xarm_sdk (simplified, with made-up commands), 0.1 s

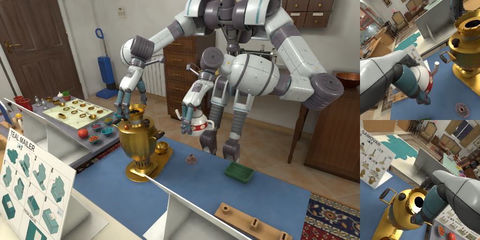R 730 -42 275, 0 0 -100, 99 16 0, 92, tips 21 2 153, 30 115 155, 5 114 155. L 626 183 234, 0 0 -100, -99 -16 0, 98, tips 22 1 155, 30 -120 157, 6 -115 155. Base. Camera 1222 633 662, -66 -57 -49, -64 77 -4
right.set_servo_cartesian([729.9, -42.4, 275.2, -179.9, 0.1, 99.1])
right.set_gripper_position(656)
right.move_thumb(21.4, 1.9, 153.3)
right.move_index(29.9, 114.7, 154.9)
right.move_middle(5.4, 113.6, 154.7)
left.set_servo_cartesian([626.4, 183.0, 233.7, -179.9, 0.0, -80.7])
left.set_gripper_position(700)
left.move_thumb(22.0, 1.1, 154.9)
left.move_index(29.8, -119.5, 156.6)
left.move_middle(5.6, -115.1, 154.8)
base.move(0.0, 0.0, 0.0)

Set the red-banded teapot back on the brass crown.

right.set_servo_cartesian([729.9, -42.4, 278.2, -180.0, 0.1, 99.1])
right.set_gripper_position(664)
right.move_thumb(21.4, 0.9, 153.3)
right.move_index(29.9, 115.7, 154.9)
right.move_middle(5.4, 114.3, 154.0)
left.set_servo_cartesian([626.1, 182.9, 235.1, -179.9, 0.1, -80.7])
left.set_gripper_position(593)
left.move_thumb(21.5, -23.0, 156.9)
left.move_index(29.0, -107.3, 159.0)
left.move_middle(6.4, -103.4, 153.5)
base.move(-0.1, 0.0, 0.0)
